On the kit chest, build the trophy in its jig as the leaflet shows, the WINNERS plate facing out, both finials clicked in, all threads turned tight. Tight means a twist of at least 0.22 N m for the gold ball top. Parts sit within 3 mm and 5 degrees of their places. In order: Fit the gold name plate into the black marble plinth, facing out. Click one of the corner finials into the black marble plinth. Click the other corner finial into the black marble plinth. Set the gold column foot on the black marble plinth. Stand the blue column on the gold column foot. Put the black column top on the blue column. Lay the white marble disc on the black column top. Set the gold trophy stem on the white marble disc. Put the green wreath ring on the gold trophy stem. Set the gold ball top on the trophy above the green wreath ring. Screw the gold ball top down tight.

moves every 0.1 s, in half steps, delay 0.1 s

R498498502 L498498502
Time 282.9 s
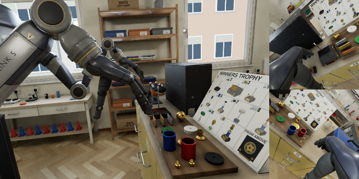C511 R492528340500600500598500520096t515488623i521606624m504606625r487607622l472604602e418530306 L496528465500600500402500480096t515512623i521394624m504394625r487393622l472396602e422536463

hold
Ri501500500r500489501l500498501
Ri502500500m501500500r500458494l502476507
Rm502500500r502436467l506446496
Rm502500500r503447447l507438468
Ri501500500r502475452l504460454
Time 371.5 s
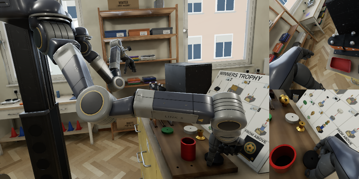C511 R561580361485598516574500567040t515509624i515583626m506544574r490540566l478539560e476527347 L492522553500600500436500423096t515512623i521394624m504394625r487393622l472396602e468537499

Rt500504500i500496500
Rt500504500i500495500
Rt500504500i500495500
Rt500504500i500495500
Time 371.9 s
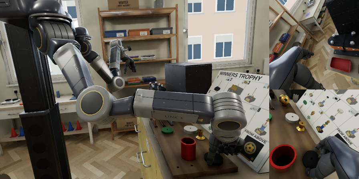C511 R561580361485598516574500567035t515512625i515579626m506544574r490540566l478539560e476527347 L492522553500600500436500423096t515512623i521394624m504394625r487393622l472396602e468537499

Rt500502500i500497500
Rt500506499i501493499m500500498r500500498l501500499
R498490500t500510499i501490498m500500497r500500497l501500497
R498476502
R498454504500498500500t500512499i501489499m500500497r500500497e501488486
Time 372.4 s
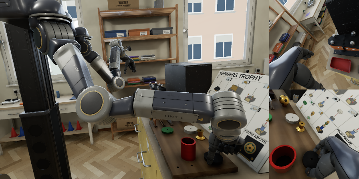C511 R561577361485598516574500567033t515512624i515577625m506544572r490540564l479539557e476527347 L492523553500600500436500423096t515512623i521394624m504394625r487393622l472396602e468537499

R495440510m500500497r500500497l501500497
R488434535500494500500t501512499m500500497
R482436565500490500500m500500497r500500497
R477446587500486500500m500500497r500500497l500500498
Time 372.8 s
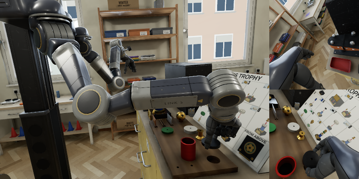C511 R559564369485598515571500570033t515513624i515577626m506544568r490540561l480539555e475526345 L492522552500600500436500423096t515512623i521394624m504394625r487393622l472396602e468537499

R474460597500484500500
R474466599502482500500t501511499m500500497r500501498l500501498
R472466600502482500500e513502515
R472466598500484500500e517498515
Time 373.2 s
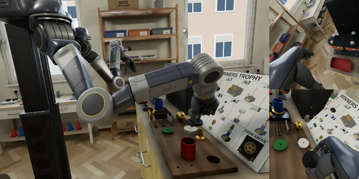C511 R554556390483598513561500579033t515513624i515577626m506544565r490540558l479540552e476528349 L492523553500600500436500423096t515512623i521394624m504394625r487393622l472396602e468537499

R474466599500484500500m500501498r499501499l500501499e523496521
R474466599502484500500e526494526
R472466598502484500500e530490526
R472466598500484500500r500501499l500501499
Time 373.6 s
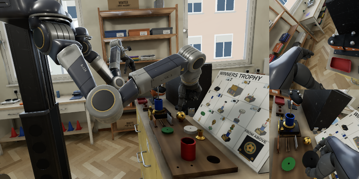C511 R548549412481598511551500586034t515513624i515577626m506545563r490541557l479541552e481527354 L492522553500600500436500423096t515512623i521394624m504394625r487393622l472396602e468537499

R472466598500482500500
R472466598500482500500
R474466599500484500500r500502499
R474466599502484500500
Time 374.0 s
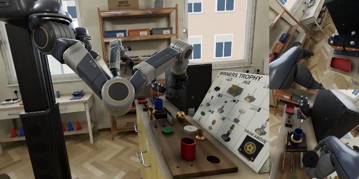C511 R542540437480598507538501593034t515513624i515577626m506545563r490543556l478542551e489523363 L492523553500600500436500423096t515512623i521394624m504394625r487393622l472396602e468537499

R472466598502484500500e539472546
R472466598500484500500e539468550
R472466594500484500500e537466556
R475468589502486500500e531470556
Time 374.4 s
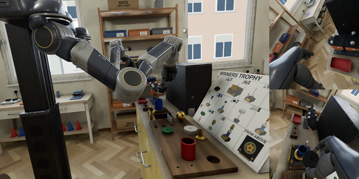C511 R537534456479598505527501596034t515513624i515577626m506545563r490543556l478542551e498517374 L492523553500600500436500423096t515512623i521394624m504394625r487393622l472396602e468537499

R479476575502488498500
R485492549500492498500
R491506523500496500500
R496508506
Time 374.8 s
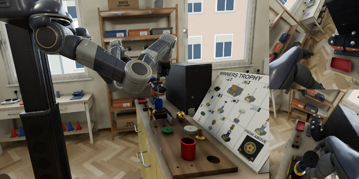C511 R533532468479598504521501598034t515513624i515577626m506545563r490543556l478542551e501513382 L492523553500600500436500423096t515512623i521394624m504394625r487393622l472396602e468537499

hold
hold
hold
hold
hold
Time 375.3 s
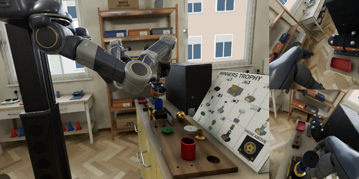C511 R534532468479598504521501598034t515513624i515577626m506545563r490543556l478542551e501514382 L492523553500600500436500423096t515512623i521394624m504394625r487393622l472396602e468537499

hold
R496500496
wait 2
R498498498
hold
R500500498
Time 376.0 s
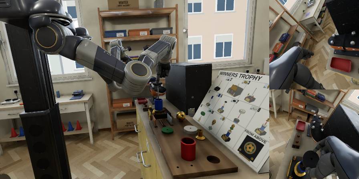C511 R533533468479598504521501598034t515513624i515577626m506545563r490543556l478542551e501514382 L492523553500600500436499423096t515512623i521394624m504394625r487393622l472396602e468537499

R502504500
R502506500500500498500
R500508500
R498508498
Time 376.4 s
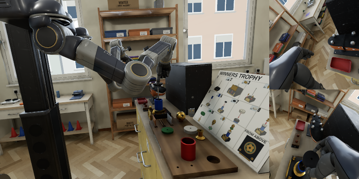C511 R534534468479598504521501598034t515513624i515577626m506545563r490543556l478542551e501514382 L492523553500600500436499423096t515512623i521394624m504394625r487393622l472396602e468537499

R496508498
R498506498
hold
hold
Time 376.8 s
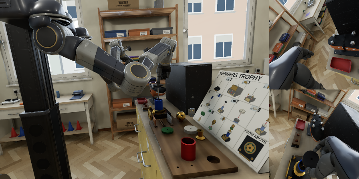C511 R534536468479598504521501598034t515513624i515577626m506545563r490543556l478542551e500515382 L492523553500600500436500423096t515512623i521394624m504394625r487393622l472396602e468537499

hold
R496510498
R496526498
R498542498
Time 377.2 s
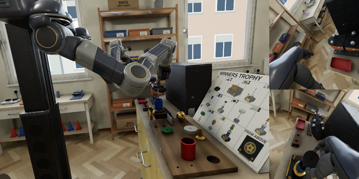C511 R534539468479598504521500598034t515513624i515577626m506545563r490543556l478542551e499516382 L492523553500600500436500423096t515512623i521394624m504394625r487393622l472396602e468537499

R498554498
R498558498
R498554498
R498540500
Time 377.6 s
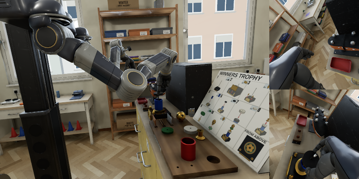C511 R534551468479598504521501598034t515513624i515577626m506545563r490543556l478542551e496522382 L492523553500600500436499424096t515512623i521394624m504394625r487393622l472396602e468537499

R498526498t501508499i501492499e496504498
R498516498t500503500i500497500
R498512498t500499500i500501500
Rt500498500i500502500
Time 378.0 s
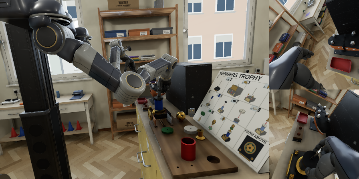C511 R534556468479598504521501598035t515512624i515578626m506545563r490543556l478542551e495523382 L492523553500600500436499423096t515512623i521394624m504394625r487393622l472396602e468537499

Rt500497500i500503500
Rt500496500i500504500
Ri500506500m500499505r500498504l500498504
Rt500499500i500504500m500499506r500499503l500499503
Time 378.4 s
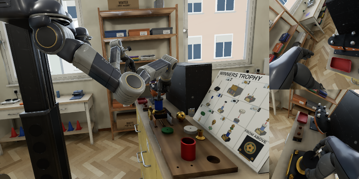C511 R534556468479598504521501598041t515508624i515583626m506545564r490543556l478541551e495523382 L492523553500600500436499423096t515512623i521394624m504394625r487393622l472396602e468537499

R498490498m500500506r500498507l501498506
R498474498t500501500m500500506r500499504l500500504
R508450496m500500505r500500504
R525432491t500499500i500502500m500499504r500500502l500500502
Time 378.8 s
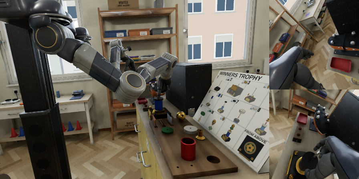C511 R535550468480598504521500598041t515508624i515585626m506544572r490541563l478540557e496521382 L492523553500600500436500423096t515512623i521394624m504394625r487393622l472396602e468537499

R532444476502504500500t500495500i500505500r500500502
R533474458502510500500m500500501r500500502
R532506434500518500500r500500502l500500501
R531530416500526502500r500499501e477522447
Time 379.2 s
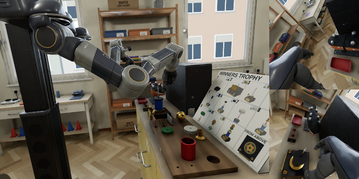C511 R543544460480598506528500596048t515504624i515589626m506544574r490541565l478540558e497519378 L492523553500600499436499424096t515512623i521394624m504394625r487393622l472396602e468537499

R530540408500528502500r500499501
R528544406500528500500l501499501
R528544408500530500500
R530542408500530500500
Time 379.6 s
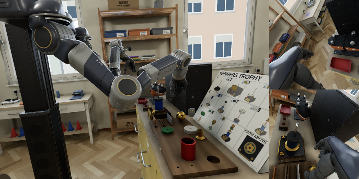C511 R550554439481598511549500587048t515504624i515589626m506544574r490540566l479539560e489526366 L492522553500600500436500424096t515512623i521394624m504394625r487393622l472396602e468537499

R530542408500528500500
R530544408500528500500e466516470
R530542410500528500500e470512472
R525540415500526500500
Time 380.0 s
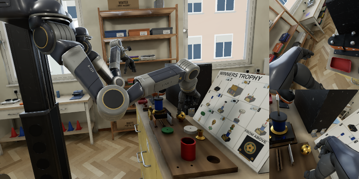C511 R557563419483597515567500574048t515504624i515589626m506544574r490540566l479539560e481530360 L492523553500600500436499423096t515512623i521394624m504394625r487393622l472396602e468537499

R518540437500520500500
R510536467500510500500
R503526488498504500500
hold
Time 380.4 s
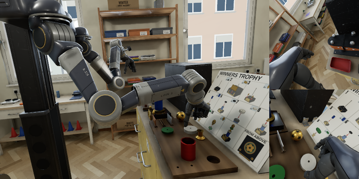C511 R560571410485597517574500567048t515504624i515589626m506544574r490540566l479539560e477532359 L492522553500600500436500423096t515512623i521394624m504394625r487393622l472396602e468537499

hold
hold
hold
hold
R496510502
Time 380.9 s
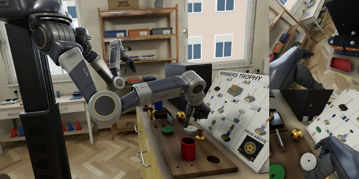C511 R560571410485597517574500567048t515504624i515589626m506544574r490540566l479539560e477533359 L492522553500600500436500423096t515512623i521394624m504394625r487393622l472396602e468537499

R496522502
R496530502
R496530500t500504500i500498500
R496522500t500505500i500497500
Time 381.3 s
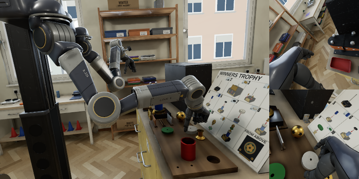C511 R560577410485597517574500567048t515504624i515589626m506544574r490540566l479539560e476534360 L492523553500600500436500423096t515512623i521394624m504394625r487393622l472396602e468537499

R498512500t500505500
Rt499505500i500497500
R498500500t499504500i500497500
Rt500504500i500497500
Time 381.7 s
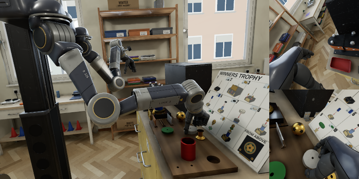C511 R560579410485597517574500567040t515510624i515585626m506544574r490540566l479539560e476534360 L492523553500600500436500423096t515512623i521394624m504394625r487393622l472396602e468537499

Rt500504500i500497500
Ri500496500
Rt500503500
Rt500498500i500500499
Rt501504500i501496500r500500499l500500499
R498496500t501510499i501490499m500500497r500500497l500500498
R498484500t501515498i501486499l501500497
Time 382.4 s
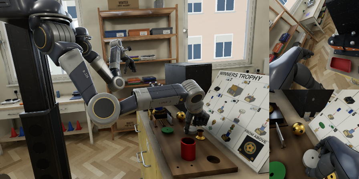C511 R560579410485597517574500567034t515513624i515581625m506544573r490540565l479539559e476534360 L492523553500600500436500423096t515512623i521394624m504394625r487393622l472396602e468537499

R496468502m500500497r500500497
R491444511500496500500t501515498i501485498m500500497r500500497l501501497
R486426527500490500500i501484498m500500497r500500497e519482489
R477426549500484500500m500500497r500500497l500500498e524480495
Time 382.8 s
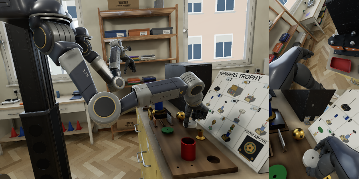C511 R558568413485597516572500570033t515515624i515581625m506544569r490540561l479540555e478532359 L492522553500600500436500424096t515512623i521394624m504394625r487393622l472396602e468537499

R468434564500480500500m500500497r500500497l500500498e526482508
R465438574502478500500e529480514
R465442576502476500500m500500497r500501497l500501498
R463444574500476500500
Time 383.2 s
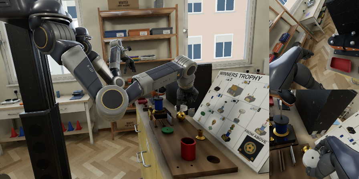C511 R552555429482597514559500581033t515515624i515580625m507544566r491540558l479540553e484528361 L492523553500600500436500423096t515512623i521394624m504394625r487393622l472396602e468537499

R463442574500476500500m500500497l500501498
R463442576500476500500
R463444576500478500500m500501498r499501499l500501499
R463444574500478500500
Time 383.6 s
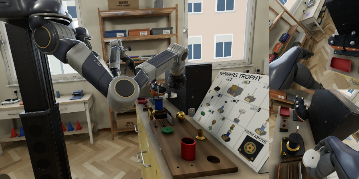C511 R544542445480598509544500590033t515515624i515580625m507544563r490541557l479541551e492523368 L492523553500600500436500423096t515512623i521394624m504394625r487393622l472396602e468537499

R463442574502476500500e540460539
R465444574502476500500r500502499
R466450568500478500500
R470468556500482500500
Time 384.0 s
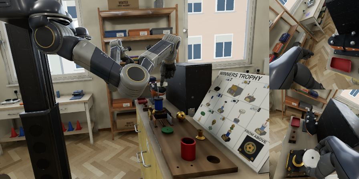C511 R536530462479598506527500596033t515515624i515580625m506545562r490543556l478541551e500514378 L492523553500600500436500423096t515512623i521394624m504394625r487393622l472396602e468537499

R477492543500488500500
R487514523502492500500
R494522508
R498516500
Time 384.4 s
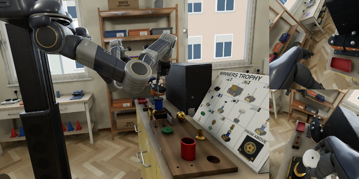C511 R533532468478598505520500598033t515515624i515580625m506545562r490543556l478541551e501514382 L492523553500600500436499423096t515512623i521394624m504394625r487393622l472396602e468537499

R498506498
hold
hold
R500502496500500502500
R500506494500502506500
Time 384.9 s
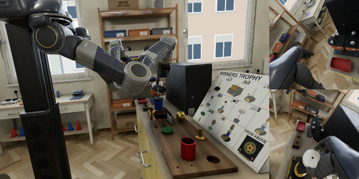C511 R533533468478597505520499598033t515515624i515580625m506545562r490543556l478541551e500514382 L492523553500600500436499423096t515512623i521394624m504394625r487393622l472396602e468537499

R500510496
R498510498
R498510498
R498510498
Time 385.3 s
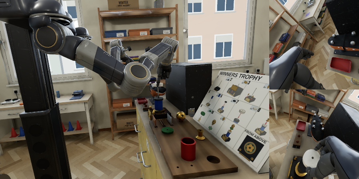C511 R534536468476597505521500598033t515515624i515580625m506545562r490543556l478541551e500515382 L492523553500600500436499423096t515512623i521394624m504394625r487393622l472396602e468537499

hold
hold
hold
R496510498
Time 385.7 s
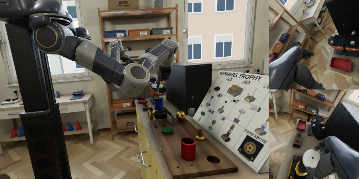C511 R534537468476597505521500598033t515515624i515580625m506545562r490543556l478541551e499516382 L492523553500600500436500423096t515512623i521394624m504394625r487393622l472396602e468537499

R496524498
R498540498
R498550498
R498552498e488516497
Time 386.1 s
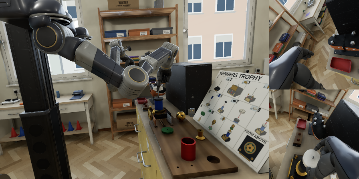C511 R534544468476597505521500598033t515515624i515580625m506545562r490543556l478541551e497520382 L492523553500600500436499423096t515512623i521394624m504394625r487393622l472396602e468537499

R498548498t500511499i501488499e490514497
R498532498t500504500i500496500e494510500
R496518498t500499500i500501500
R498506498t500498500i500502500
